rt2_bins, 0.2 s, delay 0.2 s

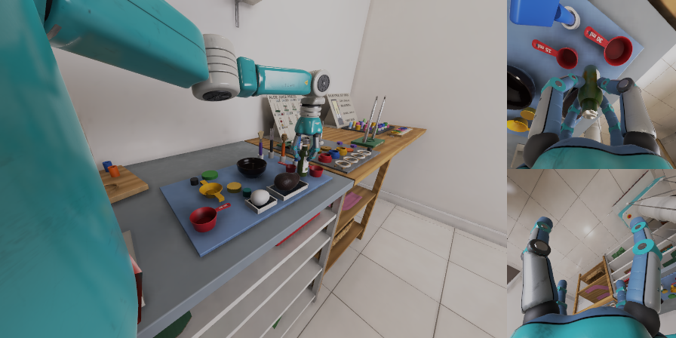R 410 -389 353, -1 0 -100, 1 100 0, 126, tips 0 -73 123, 72 0 123, 0 72 123, -72 0 123. L 607 365 94, 0 -1 -100, 97 -25 0, 30, tips 0 20 123, 22 0 123, 0 -23 123, -21 0 123. Base. Head 50 25. Camera 137 71 292, 58 69 -42, 76 -64 0

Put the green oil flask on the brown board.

0 128 128 128 128 128 128 0 128 128 128 128 128 128 128 128 128 128 128 128 97 148 138 128 128 128 226 128 127 128 127 128 127 128 129 127 129 128 127 128 128 128 128 128
